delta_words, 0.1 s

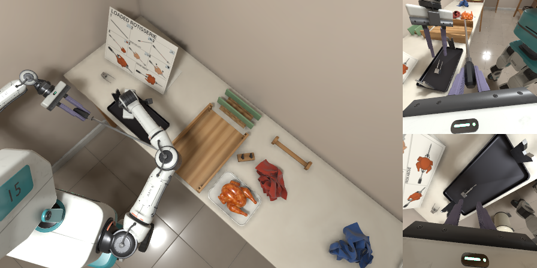R -259 1162 517, -18 95 26, -3 26 -97, 42. L -448 1106 451, 71 59 -38, -40 -11 -91, 27. Base. Camera 1286, 8 94 32, 100 -9 0

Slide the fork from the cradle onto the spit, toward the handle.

R right 1 down 15 away 22 tipnear 7 cw 20 tipleft 6 L up 1 tipright 1 close 27 B500500500
